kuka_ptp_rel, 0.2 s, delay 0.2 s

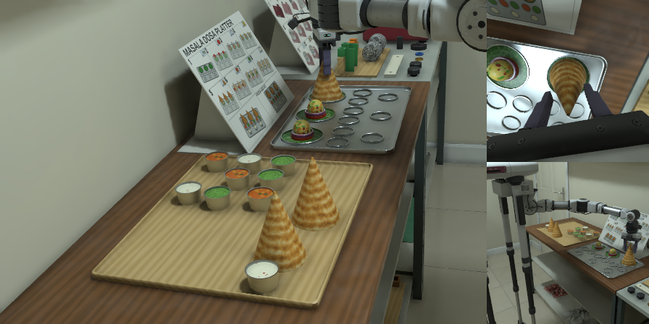R joints 23 88 91 54 91 88 -100, 674 -514 95, 0 0 -100, 38 -92 0, 54. Torso joints 645. Base. Camera 267 1252 631, 33 -85 -41, -94 -32 -10

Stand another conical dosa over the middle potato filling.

PTP_REL {A1 -0.14, A2 0.93, A3 -0.45, A4 0.31, A5 -0.47, A6 0.90, A7 -0.14}
GRIP(55.6)
